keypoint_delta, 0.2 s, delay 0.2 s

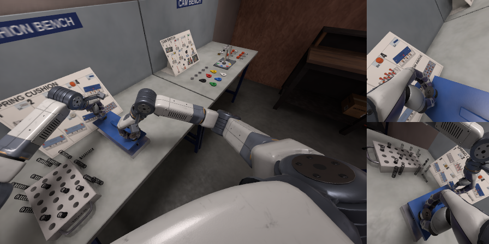R -235 474 322, 0 100 0, -100 0 4, 24, tips 14 26 124, 24 66 125, 6 66 125, -10 41 57, -22 42 51. L -438 473 456, 0 100 0, 31 0 -95, 24, tips 15 -27 124, 24 -66 125, 6 -66 125, -10 -41 57, -22 -41 51. Base. Camera 587, 0 76 65, 100 0 0

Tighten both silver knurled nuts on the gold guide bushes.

R499500500478500482523500518t502516496i499493498m500493497r500500500l500500500 L501501502486500511514500486t500487497i499507498m500507498r500499499l500500500 B500500500
